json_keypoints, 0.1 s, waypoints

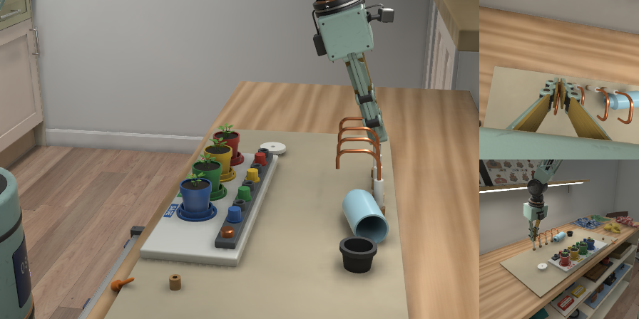R 814 -64 966, 30 -10 -95, -32 -95 0, 5. Base. Camera 347 -1257 1412, 16 91 -37, 98 -17 -1
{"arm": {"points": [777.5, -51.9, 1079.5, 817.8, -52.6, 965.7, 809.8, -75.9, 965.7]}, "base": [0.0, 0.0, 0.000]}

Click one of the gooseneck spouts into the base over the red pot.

{"arm": {"points": [776.5, -51.7, 1091.6, 815.6, -54.3, 977.7, 809.0, -73.7, 977.7]}, "base": [0.2, 0.4, 0.001]}
